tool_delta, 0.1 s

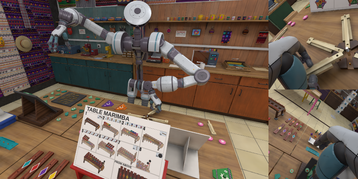R -548 157 1055, 0 100 -1, -37 -1 -93, 119, tips 21 -14 152, 30 130 154, 6 130 155. L 198 712 1036, 1 100 0, -67 1 74, 11, tips 24 -35 133, 26 -78 135, 9 -56 79. Base. Camera 1536, 0 43 90, 100 -1 0

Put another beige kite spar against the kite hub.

R499501501500500500500t500500500 L500500504501500500489t501493498i501507497m500500500 B500500500
